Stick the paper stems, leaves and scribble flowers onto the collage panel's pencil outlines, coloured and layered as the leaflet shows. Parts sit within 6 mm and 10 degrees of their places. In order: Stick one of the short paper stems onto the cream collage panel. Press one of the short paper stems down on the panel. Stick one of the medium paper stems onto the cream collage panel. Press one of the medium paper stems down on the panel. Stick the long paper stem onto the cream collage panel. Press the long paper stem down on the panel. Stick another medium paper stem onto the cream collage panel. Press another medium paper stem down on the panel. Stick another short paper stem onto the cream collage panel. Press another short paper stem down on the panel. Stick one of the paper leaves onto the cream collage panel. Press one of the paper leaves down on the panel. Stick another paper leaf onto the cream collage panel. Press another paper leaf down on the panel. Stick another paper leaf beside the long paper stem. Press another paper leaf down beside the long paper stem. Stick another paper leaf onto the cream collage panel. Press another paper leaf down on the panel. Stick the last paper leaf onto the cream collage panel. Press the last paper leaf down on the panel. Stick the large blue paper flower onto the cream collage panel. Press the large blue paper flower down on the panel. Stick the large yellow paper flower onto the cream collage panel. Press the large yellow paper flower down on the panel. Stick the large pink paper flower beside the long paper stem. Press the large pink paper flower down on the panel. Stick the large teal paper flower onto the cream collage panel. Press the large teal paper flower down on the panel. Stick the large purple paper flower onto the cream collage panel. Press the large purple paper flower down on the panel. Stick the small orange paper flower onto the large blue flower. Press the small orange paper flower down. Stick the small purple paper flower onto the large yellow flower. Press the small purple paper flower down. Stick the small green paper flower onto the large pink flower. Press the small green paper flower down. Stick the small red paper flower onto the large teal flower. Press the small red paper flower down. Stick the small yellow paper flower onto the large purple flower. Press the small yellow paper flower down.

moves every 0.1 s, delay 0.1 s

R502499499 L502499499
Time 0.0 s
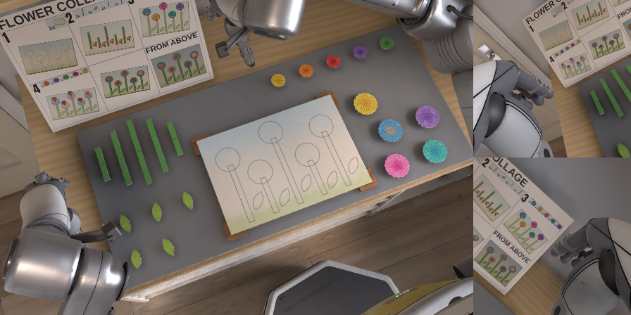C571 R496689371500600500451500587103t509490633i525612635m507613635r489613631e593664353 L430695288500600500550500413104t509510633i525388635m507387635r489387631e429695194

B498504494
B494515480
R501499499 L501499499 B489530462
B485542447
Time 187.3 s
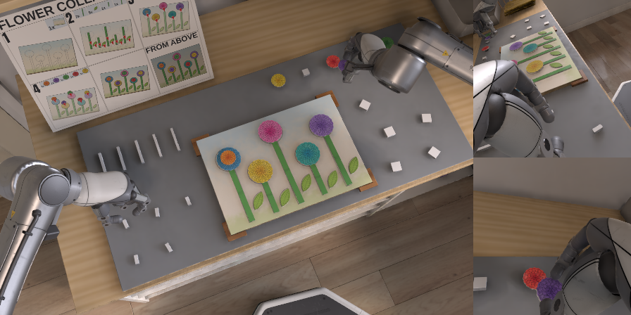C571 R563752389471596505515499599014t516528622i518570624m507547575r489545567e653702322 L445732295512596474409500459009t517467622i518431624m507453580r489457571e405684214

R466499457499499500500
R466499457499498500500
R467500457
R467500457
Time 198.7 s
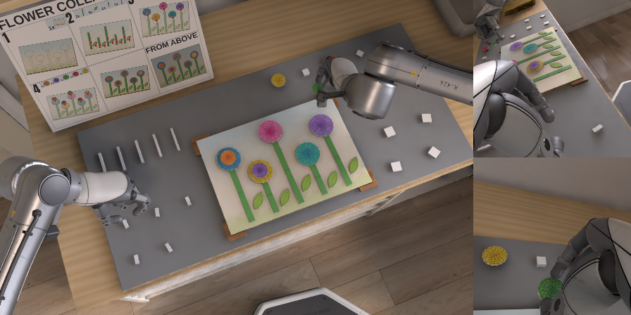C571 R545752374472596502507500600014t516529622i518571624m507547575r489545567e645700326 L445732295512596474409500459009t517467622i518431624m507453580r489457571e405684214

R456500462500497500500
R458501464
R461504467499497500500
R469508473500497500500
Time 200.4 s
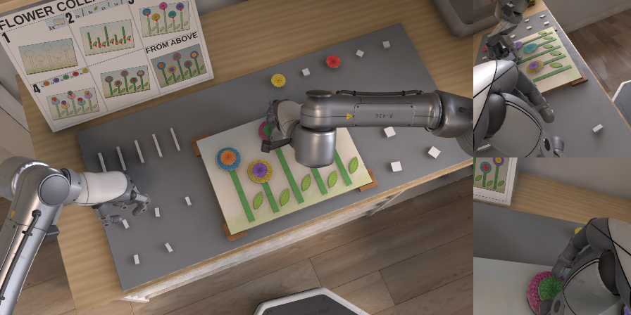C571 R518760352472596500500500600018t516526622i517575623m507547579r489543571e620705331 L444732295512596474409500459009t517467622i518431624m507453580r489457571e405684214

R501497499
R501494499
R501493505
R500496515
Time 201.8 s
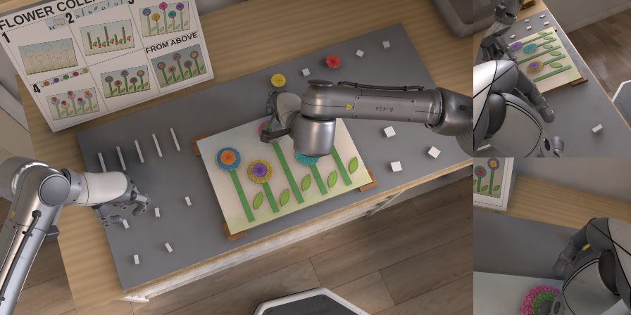C571 R518759357471596500500500600020t516526621i517577623m507547580r489543571e620705331 L445732295512596474409500459009t517467622i518431624m507453580r489457571e405684215

R502496500
R505490504
R511483510t500498502
R521480519t500500499
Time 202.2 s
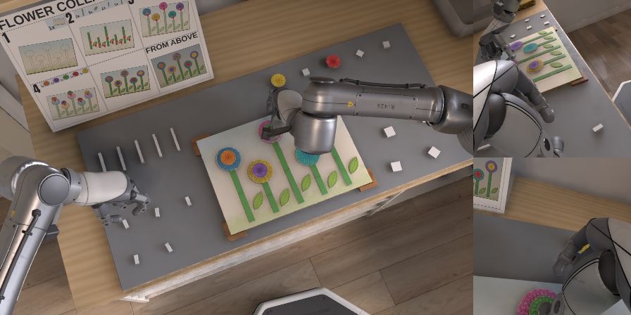C571 R519757359472596500500500600021t515524623i517577623m507547580r489543571e621704331 L444732295512596474409500459009t517467622i518431624m507453580r489457571e405684215

R530485528
R536492535
R538497538
R539499539
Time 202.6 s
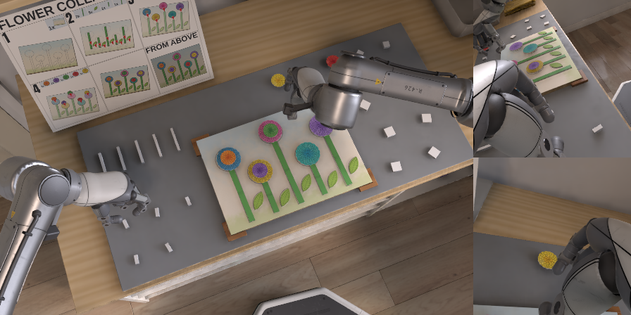C571 R531752371472596500500500600021t515524622i517577623m507547580r489543571e630701329 L445732295512596474409500459009t517467622i518431624m507453580r489457571e405684214

R540499539
R540498540
R540499540
R537502537
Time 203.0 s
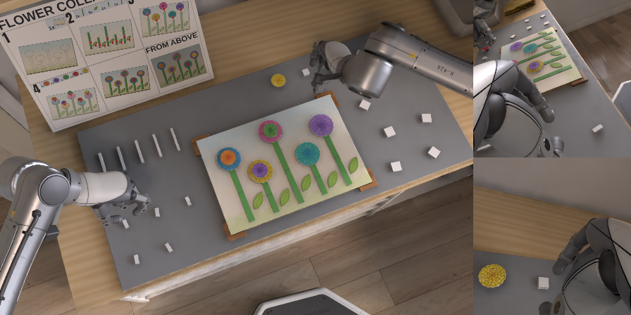C571 R547752387472596499499500600021t515524622i517577623m507547580r489543571e641702327 L445732295512596474409500459009t517467622i518431624m507453580r489457571e405684214

R534504533
R526507524
R516509514
R507508506
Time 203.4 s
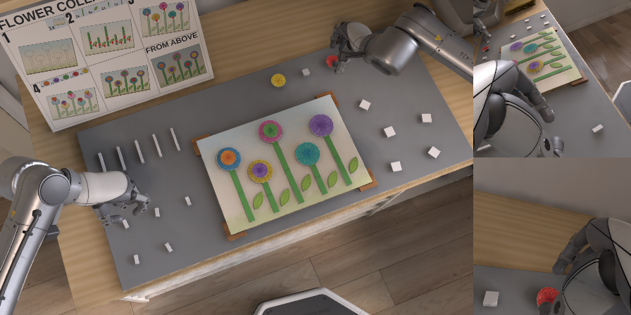C571 R559754399472596499499501600021t515524622i517577623m507547580r489543571e647704325 L445732295512596474409500459009t517467622i518431624m507453580r489457571e405684214

hold
hold
hold
hold
R500504498
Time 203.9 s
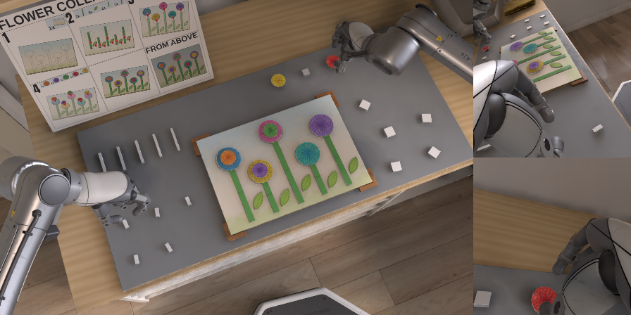C571 R560756400471596500500500600021t515524622i517577623m507547580r489543571e647705325 L445732295512596474409500459009t517467622i518431624m507453580r489457571e405684214

R500509498
R500512498
R500511499
R501509499500500499500
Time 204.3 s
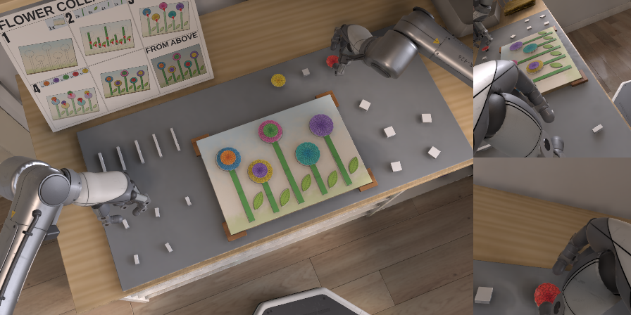C571 R560759400471596500500500600021t515524622i517577623m507547580r489543571e647706325 L445732295512596474409500459009t517467622i518431624m507453580r489457571e405684214

R501506499
hold
hold
hold
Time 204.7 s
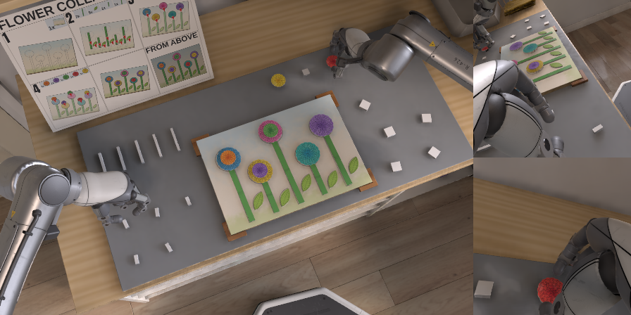C571 R560762400472596500500500600021t515524622i517577623m507547580r489543571e646708325 L445732295512596474409500459009t517467622i518431624m507453580r489457571e405684214

Rt501504500i500497500
Rt501505500i500496500
Rt501505500i500496500
Rt501505500i501496501
Rt500500499i500496501
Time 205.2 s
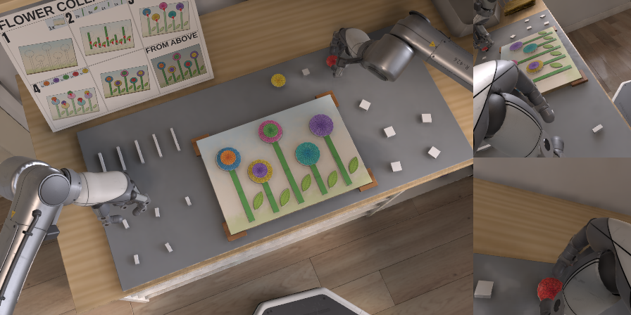C571 R560762400472596500500500600016t516528622i517574623m507547580r489543571e646708325 L445732295512596474409500459009t517467622i518431624m507453580r489457571e405684214

Rt500499500i501495500
R501500499t500503499i500498498
Rt500505499i500498498m500500498r500501498
R501498499t501506499i500499499m500500497r500500497
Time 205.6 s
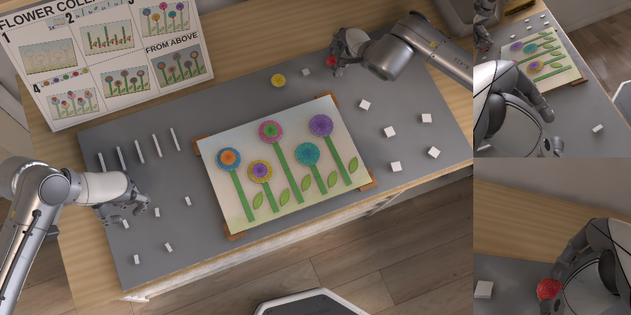C571 R560762400472596500500500600014t516528622i518571624m507547580r489543571e646708325 L445732295512596474409500459009t517467622i518431624m507453580r489457571e405684214

R501494499m500500496r500500497
R501493499i500497499m500500497r500500497
R501495499t500503499m500500497
Rr500501498
